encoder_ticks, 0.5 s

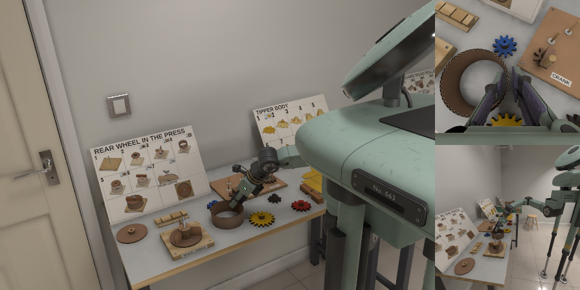R joints 63 97 -92 127 -107 55 39, 728 80 44, 49 31 -82, 54 -84 0, 18. Torso joints 618. Base. Camera -300 536 743, 86 -34 -38, -40 -91 -8
2766,3148,1002,3495,831,2674,2490,18,618,0,0,2048

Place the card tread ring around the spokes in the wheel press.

2767,3146,999,3494,826,2673,2489,0,618,0,0,2048
